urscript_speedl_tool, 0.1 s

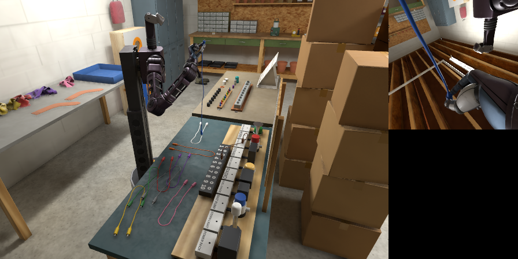R 43 248 1370, 72 -62 30, -55 -26 79, 3, tips 13 28 105, 14 50 106, 5 37 54, -8 36 48, -18 34 44. Base. Camera 838, -1 50 87, 100 2 0

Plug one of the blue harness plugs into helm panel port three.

speedl(in_tool([0.000, 0.000, 0.000, 0.00, 0.00, 0.00]), a=5)
rq_move(255)
set_thumb([0.000, 0.000, 0.000])
set_index([0.000, 0.000, 0.000])
set_middle([0.000, 0.000, 0.000])
set_ring([0.000, 0.000, 0.000])
set_little([0.000, 0.000, 0.000])
set_base([0.000, 0.000, 0.00])
